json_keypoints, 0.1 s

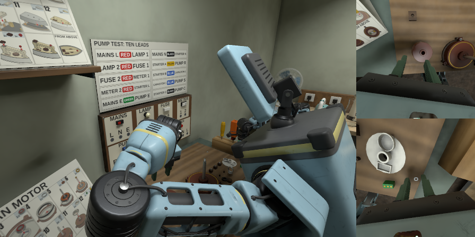R 384 -371 39, -1 -1 -100, 50 -86 0, 29. L 422 252 220, 24 -7 -97, -26 -97 0, 45. Base. Camera -31 664 651, 63 -70 -33, -74 -67 1
{"right": {"points": [385.5, -370.0, 158.9, 371.5, -350.2, 38.8, 396.3, -392.6, 39.0]}, "left": {"points": [392.6, 259.6, 335.6, 413.5, 220.0, 219.5, 430.5, 283.2, 219.5]}, "base": [0.0, 0.0, 0.000]}

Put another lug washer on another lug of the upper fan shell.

{"right": {"points": [386.9, -370.1, 152.1, 373.1, -350.2, 32.1, 397.8, -392.7, 32.2]}}
